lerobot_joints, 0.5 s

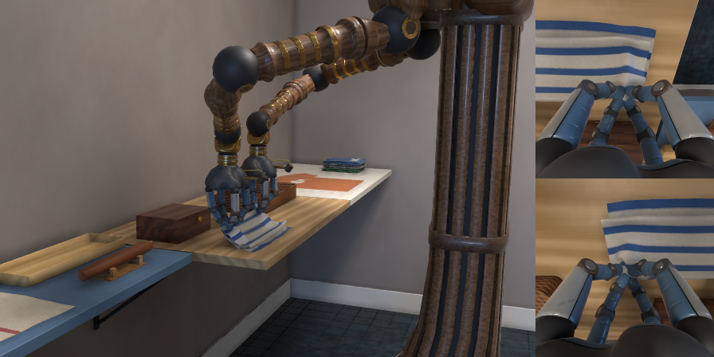R joints 28 76 -115 105 69 -70 38, 566 -28 63, 1 1 -100, 70 71 1, 13, tips 0 -18 177, 19 2 174, 1 14 176, -2 1 177. L joints 51 79 -119 112 67 -68 25, 562 220 62, 0 0 -100, -72 69 0, 9, tips 0 17 176, 15 1 171, 3 -11 176, -5 -1 177. Torso joints 464. Base. Camera -209 1913 494, 35 -92 -16, -93 -36 1
{"right_j1.pos": 27.9, "right_j2.pos": 76.5, "right_j3.pos": -114.9, "right_j4.pos": 104.9, "right_j5.pos": 68.8, "right_j6.pos": -69.9, "right_j7.pos": 38.4, "right_grip.pos": 6, "right_thumb_x.pos": 0.0, "right_thumb_y.pos": -18.4, "right_thumb_z.pos": 176.5, "right_index_x.pos": 19.0, "right_index_y.pos": 1.7, "right_index_z.pos": 174.3, "right_middle_x.pos": 1.4, "right_middle_y.pos": 13.8, "right_middle_z.pos": 176.1, "right_ring_x.pos": -1.5, "right_ring_y.pos": 1.5, "right_ring_z.pos": 177.0, "left_j1.pos": 51.2, "left_j2.pos": 78.6, "left_j3.pos": -118.9, "left_j4.pos": 112.1, "left_j5.pos": 66.7, "left_j6.pos": -68.4, "left_j7.pos": 24.6, "left_grip.pos": 5, "left_thumb_x.pos": 0.0, "left_thumb_y.pos": 17.5, "left_thumb_z.pos": 175.6, "left_index_x.pos": 15.0, "left_index_y.pos": 1.0, "left_index_z.pos": 170.9, "left_middle_x.pos": 2.8, "left_middle_y.pos": -11.4, "left_middle_z.pos": 176.1, "left_ring_x.pos": -4.7, "left_ring_y.pos": -1.4, "left_ring_z.pos": 176.7, "t1.pos": 463.9, "forward.pos": 0.0, "left.pos": 0.0, "turn_left.pos": 0.0}

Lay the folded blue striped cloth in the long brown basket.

{"right_j1.pos": 40.0, "right_j2.pos": 81.7, "right_j3.pos": -116.4, "right_j4.pos": 113.0, "right_j5.pos": 70.6, "right_j6.pos": -69.2, "right_j7.pos": 34.1, "right_grip.pos": 0, "right_thumb_x.pos": 0.0, "right_thumb_y.pos": 5.3, "right_thumb_z.pos": 160.9, "right_index_x.pos": -9.5, "right_index_y.pos": -0.3, "right_index_z.pos": 154.4, "right_middle_x.pos": -0.3, "right_middle_y.pos": -20.6, "right_middle_z.pos": 149.6, "right_ring_x.pos": 33.3, "right_ring_y.pos": 0.3, "right_ring_z.pos": 145.2, "left_j1.pos": 40.8, "left_j2.pos": 78.0, "left_j3.pos": -113.5, "left_j4.pos": 112.3, "left_j5.pos": 68.9, "left_j6.pos": -73.6, "left_j7.pos": 31.8, "left_grip.pos": 0, "left_thumb_x.pos": 0.0, "left_thumb_y.pos": -3.7, "left_thumb_z.pos": 161.5, "left_index_x.pos": -6.5, "left_index_y.pos": 0.0, "left_index_z.pos": 156.2, "left_middle_x.pos": -0.4, "left_middle_y.pos": 22.6, "left_middle_z.pos": 149.8, "left_ring_x.pos": 30.3, "left_ring_y.pos": 0.0, "left_ring_z.pos": 146.2, "t1.pos": 463.1, "forward.pos": 0.0, "left.pos": -0.1, "turn_left.pos": 0.0}
